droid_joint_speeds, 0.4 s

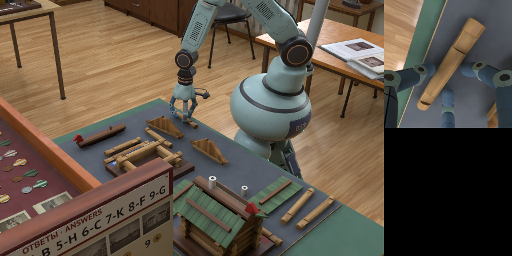R joints 128 41 125 26 18 -57, -279 -327 30, -1 -5 -100, -10 -99 5, 40, tips 0 -28 147, 24 14 146, -24 14 147. Torso joints 272. Base. Camera 888 -1419 965, -61 60 -53, 69 72 2

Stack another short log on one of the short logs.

[0.00, 0.04, -0.01, 0.04, -0.03, -0.04, 0.72, 0.000, 0.000, 0.000, 0.000, 0.000, 0.000, 0.000, 0.000, 0.000, 0.000, 0.000, 0.000, 0.000]
